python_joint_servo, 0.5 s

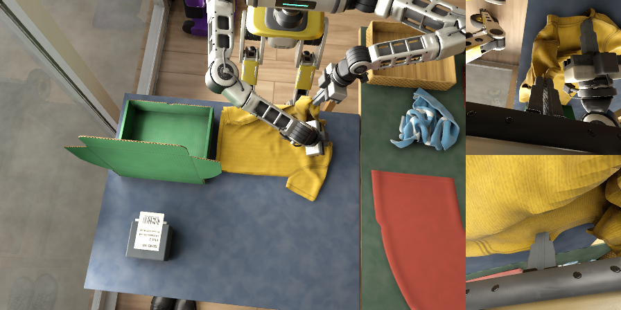R joints 82 -2 -107 67 117 -46 137, 423 166 17, -16 54 -83, -98 -16 9, 0. L joints 116 54 -114 138 -90 56 -4, 327 108 154, 17 -34 -93, 98 7 16, 4. Torso joints 378. Base. Camera 863 -106 1220, -29 -3 -96, -10 100 0
right.servo_j([1.425, -0.029, -1.870, 1.161, 2.039, -0.809, 2.392])
right.gripper.move(0.000)
left.servo_j([2.023, 0.944, -1.988, 2.415, -1.564, 0.983, -0.078])
left.gripper.move(0.004)
torso.move(0.378)
base.move(0.000, 0.000, 0.000)

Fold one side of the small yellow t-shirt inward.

right.servo_j([1.387, -0.144, -1.843, 0.990, 2.048, -0.858, 2.350])
left.servo_j([2.023, 0.946, -1.988, 2.413, -1.562, 0.983, -0.082])
left.gripper.move(0.001)
